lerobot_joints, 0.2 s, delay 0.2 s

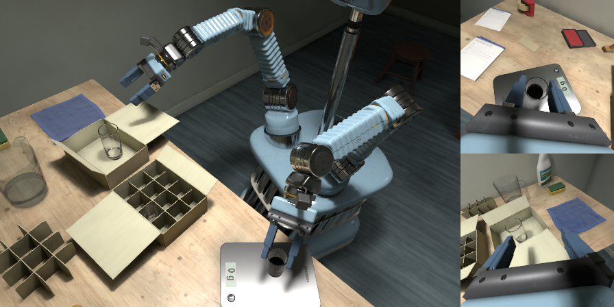R joints -33 17 -10 80 -46 37 -143, 665 -124 159, 86 3 -50, 4 -100 0, 93. L joints 15 -3 4 94 -52 44 -135, 522 503 96, 59 49 -64, 64 -77 0, 44. Torso joints 248. Camera 805 812 813, -32 -63 -71, -90 43 3
{"right_j1.pos": -32.6, "right_j2.pos": 16.9, "right_j3.pos": -10.2, "right_j4.pos": 79.9, "right_j5.pos": -46.5, "right_j6.pos": 37.4, "right_j7.pos": -143.3, "right_grip.pos": 99, "left_j1.pos": 15.3, "left_j2.pos": -3.2, "left_j3.pos": 4.0, "left_j4.pos": 93.8, "left_j5.pos": -52.3, "left_j6.pos": 44.2, "left_j7.pos": -135.3, "left_grip.pos": 47, "t1.pos": 248.3}

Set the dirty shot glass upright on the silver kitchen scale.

{"right_j1.pos": -32.7, "right_j2.pos": 16.9, "right_j3.pos": -10.2, "right_j4.pos": 80.0, "right_j5.pos": -46.5, "right_j6.pos": 37.4, "right_j7.pos": -143.2, "right_grip.pos": 99, "left_j1.pos": 16.1, "left_j2.pos": -3.7, "left_j3.pos": 3.1, "left_j4.pos": 97.3, "left_j5.pos": -53.9, "left_j6.pos": 41.2, "left_j7.pos": -133.3, "left_grip.pos": 46, "t1.pos": 248.3}
